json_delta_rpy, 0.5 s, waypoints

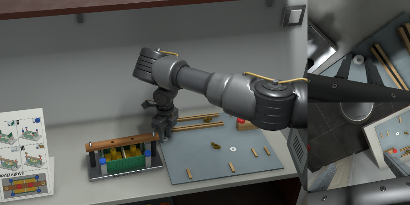R 381 -62 451, 0 0 -100, 0 100 0, 110. L 493 508 20, 0 0 -100, 78 -62 0, 32. Base. Camera -712 527 1066, 81 2 -59, 1 -100 -1

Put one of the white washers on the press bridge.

{"right": {"position": {"x": 0.5, "y": 0.2, "z": -0.2}}, "left": {"position": {"x": -0.5, "y": 2.1, "z": 14.7}, "rotation": {"roll": 0.1, "pitch": 0.0, "yaw": 0.0}, "grip": 0.00}}
